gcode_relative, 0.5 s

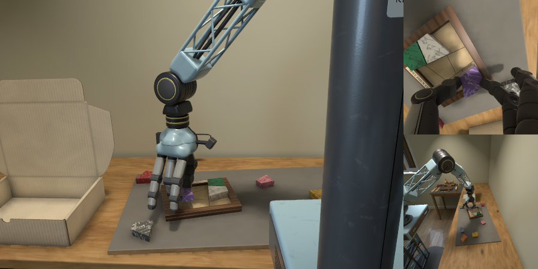R 608 407 78, -4 1 -100, -92 39 4, 36, tips 0 -31 175, 30 94 176, 0 29 178, -30 99 175. Base. Camera -297 301 544, 94 4 -33, 3 -100 -5

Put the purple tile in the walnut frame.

G91 G1 X-0.2 Y0.3 Z-10.9 A0.3 B-0.3 C0.0 S21.4
